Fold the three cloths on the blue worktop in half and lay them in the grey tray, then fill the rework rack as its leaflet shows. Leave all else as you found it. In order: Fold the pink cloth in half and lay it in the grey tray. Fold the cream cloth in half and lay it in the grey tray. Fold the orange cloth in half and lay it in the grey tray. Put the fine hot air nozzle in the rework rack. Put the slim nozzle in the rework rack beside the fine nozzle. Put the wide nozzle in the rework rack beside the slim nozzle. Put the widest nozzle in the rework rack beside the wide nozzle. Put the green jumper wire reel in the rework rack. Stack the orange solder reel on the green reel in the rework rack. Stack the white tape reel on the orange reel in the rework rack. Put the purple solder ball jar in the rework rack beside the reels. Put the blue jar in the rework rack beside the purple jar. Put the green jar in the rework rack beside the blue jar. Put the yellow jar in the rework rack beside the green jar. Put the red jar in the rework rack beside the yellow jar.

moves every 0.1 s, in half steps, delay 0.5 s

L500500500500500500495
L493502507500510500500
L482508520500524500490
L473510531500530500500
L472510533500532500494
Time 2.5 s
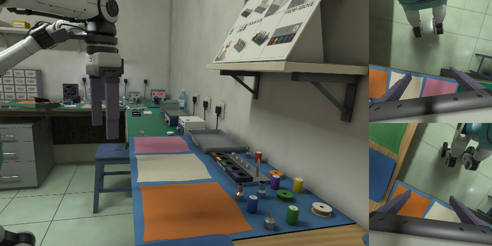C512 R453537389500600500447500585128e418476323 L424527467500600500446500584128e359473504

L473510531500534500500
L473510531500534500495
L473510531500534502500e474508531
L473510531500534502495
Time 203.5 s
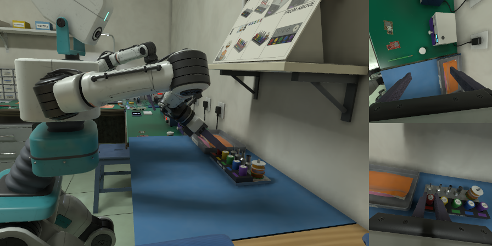C512 R538570464575564518523500403024e502502383 L482542539536593509590463521128e398494577

hold
R500502500500500502510
R500502500500500502507
hold
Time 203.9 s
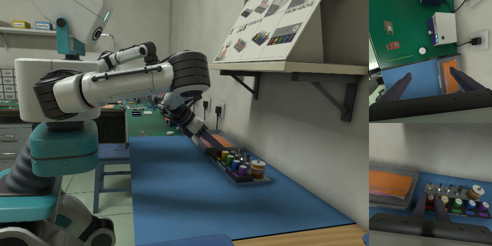C512 R538571464575564518523500403024e502502383 L481542539536593509590463521128e398494577

hold
R500500500
hold
R498496500
R492486497
R482474496
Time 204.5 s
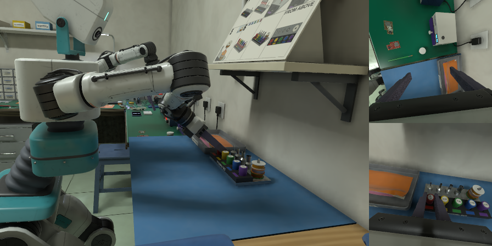C512 R538571464574565518523500403031e502502383 L481542539536593509590463521128e398494577

R473464493
R467458492500500500516
R465460488499500508500e489470487
R463468484496500516533e488470483
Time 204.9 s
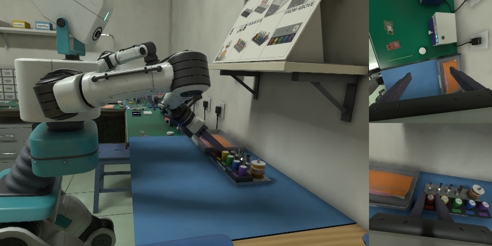C512 R537570464574565518523500403031e502502382 L482542539536593509590463521128e398494577

R464472478494500517500e486472476
R465474472494500519516
R466474464496502520500
R466474458496502520516
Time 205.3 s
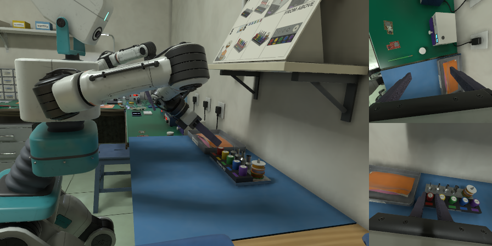C512 R530562462573566518524500403045e500497380 L482542539536593509590463521128e398494577

R465476452494500517500
R465476448494500517516
R464478444496500520500
R464480438496500520516
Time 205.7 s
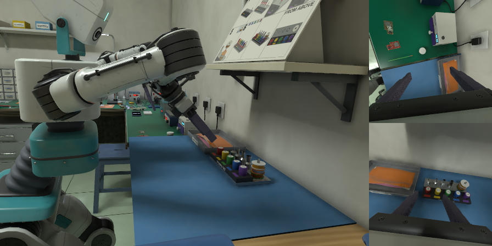C512 R522556456563576515523500403080e497492373 L481542539536593509590463521128e398494577

R463480432494500519500
R465482434494500517500e468502444
R478490459497502512500
hold
